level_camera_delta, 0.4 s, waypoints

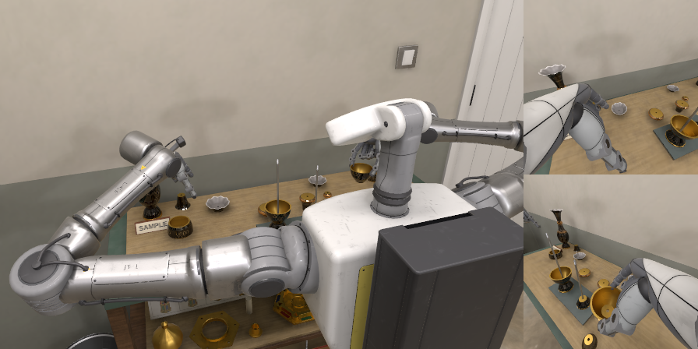R 300 587 1098, -40 87 -29, -59 0 81, 42, tips 12 10 134, 17 89 135, 7 49 67, -11 47 60. L -214 558 976, 48 87 13, 27 -1 -96, 68, tips 9 7 133, 16 -109 135, 7 -47 80, -11 -43 71. Base. Camera 1593, -1 48 88, 100 3 0

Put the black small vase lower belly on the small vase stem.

R378407488500500500485t502538493i503464492m500500500r500499500 L499500500500500500500t500500500i500500500m500500500r500500500 B500500500
